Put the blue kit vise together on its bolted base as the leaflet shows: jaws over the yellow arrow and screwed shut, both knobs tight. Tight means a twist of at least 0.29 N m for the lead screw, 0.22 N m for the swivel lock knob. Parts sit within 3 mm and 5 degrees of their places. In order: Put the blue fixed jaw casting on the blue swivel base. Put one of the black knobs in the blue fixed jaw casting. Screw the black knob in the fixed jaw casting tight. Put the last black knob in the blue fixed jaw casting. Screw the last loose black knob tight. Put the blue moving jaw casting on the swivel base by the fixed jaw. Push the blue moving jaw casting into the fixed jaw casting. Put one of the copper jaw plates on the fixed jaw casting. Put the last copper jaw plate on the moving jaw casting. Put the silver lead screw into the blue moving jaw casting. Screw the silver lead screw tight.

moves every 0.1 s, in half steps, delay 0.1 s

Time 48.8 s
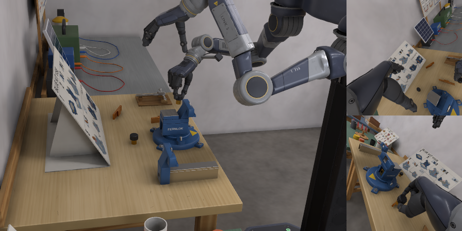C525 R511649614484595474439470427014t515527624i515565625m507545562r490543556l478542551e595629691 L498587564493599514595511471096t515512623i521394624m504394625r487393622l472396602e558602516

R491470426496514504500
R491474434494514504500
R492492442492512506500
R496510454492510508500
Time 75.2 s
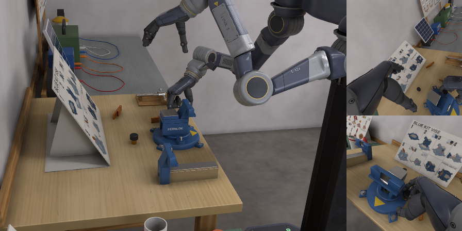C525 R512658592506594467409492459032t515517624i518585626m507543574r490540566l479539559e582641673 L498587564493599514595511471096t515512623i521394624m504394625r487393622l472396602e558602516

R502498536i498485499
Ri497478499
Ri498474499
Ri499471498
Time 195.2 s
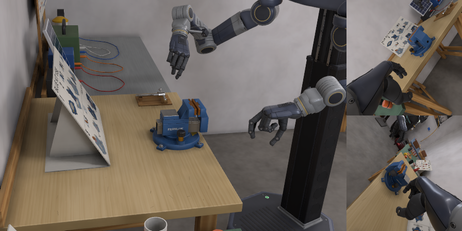C525 R506630625471595487522493403028t515517624i515576625m506543575r490540566l479539560e542623714 L574648534468594489594530482048t515484624i523421625m506422625r490459566l478461559e691613540

R471542578506500502500e538516534
R473548572506500504500e538516530
R477550566504502504500e540520524
R480550558
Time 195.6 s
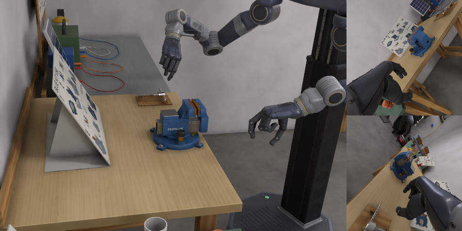C525 R499639642469595490522497402028t515517624i515576625m506543575r490540566l479539560e551627722 L574648534468594489594530482048t515484624i523421625m506422625r490459566l478461559e691613540

R482546552504500502500
R486542544504500502500
R488538536502502502500
R490530530502502502500
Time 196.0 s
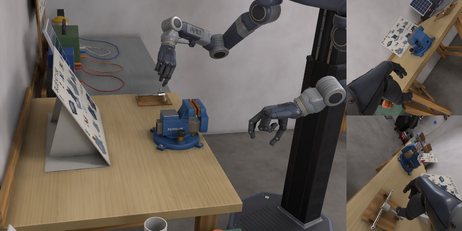C525 R495650654467594492521499402028t515517624i515576625m506543575r490540566l479539560e558631725 L574648534468594489594530482048t515484624i523421625m506422625r490459566l478461559e691613540

R494522522
R498512514
hold
hold
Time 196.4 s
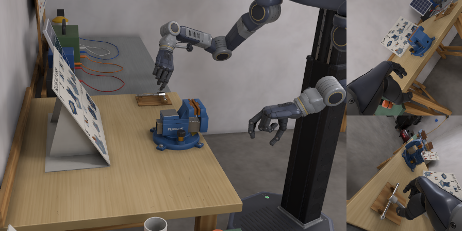C525 R493655658467594493520500402028t515517624i515576625m506543575r490540566l479539560e562633725 L574648534468594489594530482048t515484624i523421625m506422625r490459566l478461559e691613540

hold
R502500500500500502500
R502502500
R502512500
R500524500
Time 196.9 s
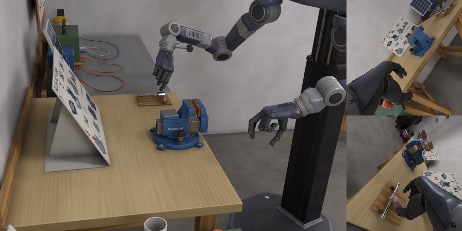C525 R493656658466594493520500402028t515517624i515576625m506543575r490540566l479539560e562633725 L574648534468594489594530482048t515484624i523421625m506422625r490459566l478461559e691613540

R500528500
R502526502
R502522502
R502518502e504502502
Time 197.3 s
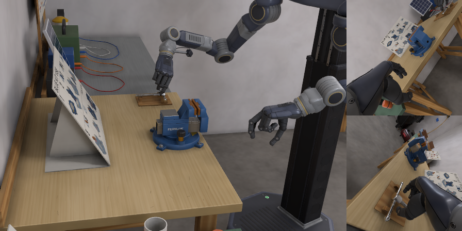C525 R493662658466594493520500402028t515517624i515576625m506543575r490540566l479539560e564636724 L574648534468594489594530482048t515484624i523421625m506422625r490459566l478461559e691613540

R502510500
hold
R502500502500498500500
hold
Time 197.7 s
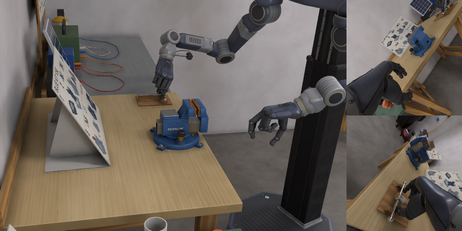C525 R493664658466594493520500402027t515518624i515576625m506543575r490540566l479539560e565636724 L574648534468594489594530482048t515484624i523421625m506422625r490459566l478461559e691613540

hold
R500500502t500504500i500497500
Rt500505500i500496500
Ri500496500
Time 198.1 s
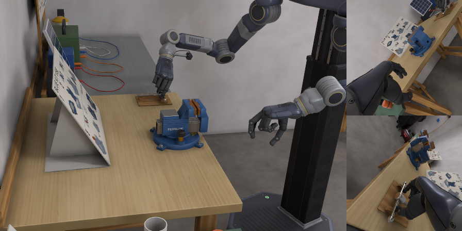C525 R493664658466594493521500402024t515520624i515575625m506543575r490540566l479539560e565636724 L574648534468594489594530482048t515484624i523421625m506422625r490459566l478461559e691613540

Rt500504500i500496500
R502500500t500504500i500496500
Rt500504500i500496500
Rt500504500i500496500
